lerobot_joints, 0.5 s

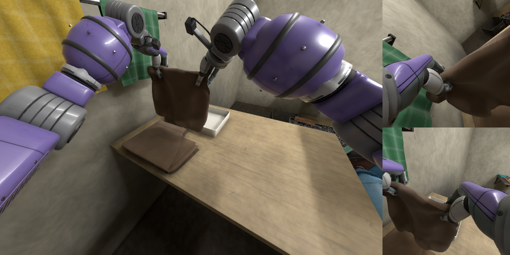R joints 126 20 -66 86 47 -79 84, 673 24 306, 31 42 -85, 94 -27 22, 3, tips 15 33 125, 22 52 126, 4 51 126, -13 49 123. L joints 121 23 -43 60 44 -78 1, 751 192 306, 29 13 -95, -92 30 -24, 3, tips 19 -40 123, 25 -57 126, 5 -57 126, -12 -52 123. Torso joints 328. Base. Head 6 34. Camera 201 9 427, 82 8 -57, 10 -100 0
{"right_j1.pos": 126.1, "right_j2.pos": 19.5, "right_j3.pos": -66.1, "right_j4.pos": 86.2, "right_j5.pos": 46.7, "right_j6.pos": -78.8, "right_j7.pos": 84.3, "right_grip.pos": 3, "right_thumb_x.pos": 15.2, "right_thumb_y.pos": 33.2, "right_thumb_z.pos": 125.3, "right_index_x.pos": 22.1, "right_index_y.pos": 51.9, "right_index_z.pos": 126.1, "right_middle_x.pos": 3.8, "right_middle_y.pos": 51.2, "right_middle_z.pos": 125.8, "right_ring_x.pos": -13.0, "right_ring_y.pos": 48.7, "right_ring_z.pos": 122.6, "left_j1.pos": 121.2, "left_j2.pos": 22.9, "left_j3.pos": -43.3, "left_j4.pos": 60.3, "left_j5.pos": 44.2, "left_j6.pos": -77.9, "left_j7.pos": 1.5, "left_grip.pos": 3, "left_thumb_x.pos": 19.1, "left_thumb_y.pos": -39.5, "left_thumb_z.pos": 123.0, "left_index_x.pos": 24.7, "left_index_y.pos": -57.4, "left_index_z.pos": 126.0, "left_middle_x.pos": 5.0, "left_middle_y.pos": -57.2, "left_middle_z.pos": 125.8, "left_ring_x.pos": -12.5, "left_ring_y.pos": -51.6, "left_ring_z.pos": 122.6, "t1.pos": 328.4, "forward.pos": 0.0, "left.pos": 0.0, "turn_left.pos": 0.0, "pan.pos": 5.6, "tilt.pos": 34.4}

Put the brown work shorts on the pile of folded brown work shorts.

{"right_j1.pos": 125.5, "right_j2.pos": 15.9, "right_j3.pos": -68.8, "right_j4.pos": 79.7, "right_j5.pos": 44.5, "right_j6.pos": -74.5, "right_j7.pos": 84.0, "right_grip.pos": 0, "right_thumb_x.pos": 19.1, "right_thumb_y.pos": 68.6, "right_thumb_z.pos": 109.3, "right_index_x.pos": 18.9, "right_index_y.pos": 31.3, "right_index_z.pos": 116.2, "right_middle_x.pos": 4.9, "right_middle_y.pos": 40.2, "right_middle_z.pos": 119.8, "right_ring_x.pos": -12.7, "right_ring_y.pos": 47.1, "right_ring_z.pos": 122.0, "left_j1.pos": 121.2, "left_j2.pos": 21.3, "left_j3.pos": -43.0, "left_j4.pos": 52.1, "left_j5.pos": 44.3, "left_j6.pos": -71.8, "left_j7.pos": -3.2, "left_grip.pos": 0, "left_thumb_x.pos": 19.3, "left_thumb_y.pos": -65.3, "left_thumb_z.pos": 110.6, "left_index_x.pos": 19.7, "left_index_y.pos": -39.0, "left_index_z.pos": 117.7, "left_middle_x.pos": 4.1, "left_middle_y.pos": -47.0, "left_middle_z.pos": 120.5, "left_ring_x.pos": -12.9, "left_ring_y.pos": -50.5, "left_ring_z.pos": 121.3, "t1.pos": 328.2, "forward.pos": 0.1, "left.pos": 0.0, "turn_left.pos": 0.0, "pan.pos": 5.7, "tilt.pos": 34.4}
